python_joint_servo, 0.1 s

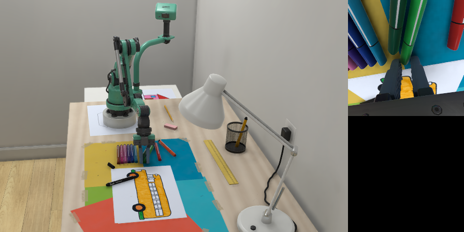R joints 33 36 155 -5 71 16, 294 -210 16, 22 -25 -94, 74 67 0, 13. Camera 1126 -1317 870, -49 76 -44, 83 56 4
arm.servo_j([0.578, 0.630, 2.702, -0.092, 1.240, 0.271])
arm.gripper.move(0.013)

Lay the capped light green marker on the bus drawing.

arm.servo_j([0.578, 0.612, 2.686, -0.092, 1.240, 0.271])
arm.gripper.move(0.000)
